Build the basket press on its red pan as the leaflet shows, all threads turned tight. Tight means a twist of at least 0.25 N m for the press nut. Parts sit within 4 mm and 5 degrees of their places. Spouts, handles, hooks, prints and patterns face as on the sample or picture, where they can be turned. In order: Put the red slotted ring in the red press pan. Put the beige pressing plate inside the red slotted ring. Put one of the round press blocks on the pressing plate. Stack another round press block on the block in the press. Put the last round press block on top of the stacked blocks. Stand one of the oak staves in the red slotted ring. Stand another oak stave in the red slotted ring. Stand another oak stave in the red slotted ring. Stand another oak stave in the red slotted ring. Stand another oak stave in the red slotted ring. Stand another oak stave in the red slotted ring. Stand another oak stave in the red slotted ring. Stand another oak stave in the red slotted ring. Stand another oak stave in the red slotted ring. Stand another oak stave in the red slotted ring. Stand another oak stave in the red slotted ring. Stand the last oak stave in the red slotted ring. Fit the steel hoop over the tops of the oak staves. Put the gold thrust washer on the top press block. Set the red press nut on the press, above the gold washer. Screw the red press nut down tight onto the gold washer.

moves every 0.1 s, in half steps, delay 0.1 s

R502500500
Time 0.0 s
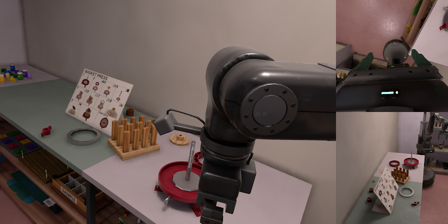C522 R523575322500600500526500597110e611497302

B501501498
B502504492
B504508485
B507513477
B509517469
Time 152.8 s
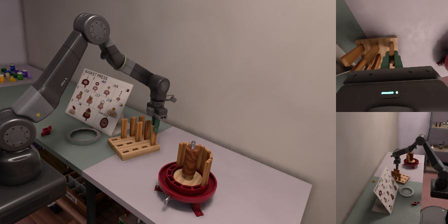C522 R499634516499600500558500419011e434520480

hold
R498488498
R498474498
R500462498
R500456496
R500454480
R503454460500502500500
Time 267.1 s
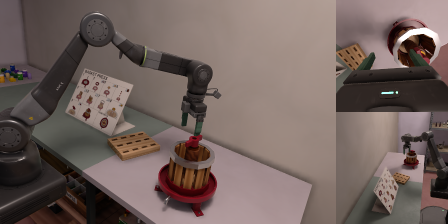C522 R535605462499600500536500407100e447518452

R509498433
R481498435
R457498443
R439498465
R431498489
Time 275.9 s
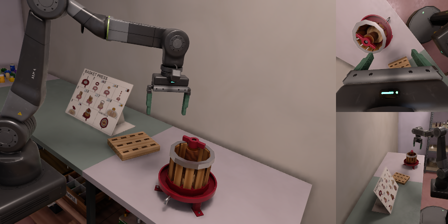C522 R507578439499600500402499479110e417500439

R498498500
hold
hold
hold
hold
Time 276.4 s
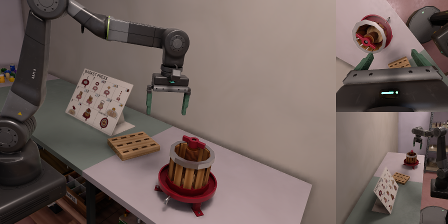C522 R507578439499600500402499479110e417500439

done
